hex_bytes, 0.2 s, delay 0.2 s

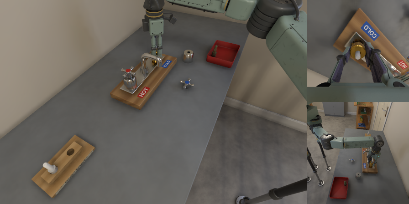R -5 403 631, 0 100 0, 20 0 -98, 39. Base. Camera 1243, -3 77 64, 100 3 0

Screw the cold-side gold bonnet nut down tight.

8008008008008017AA970800800800
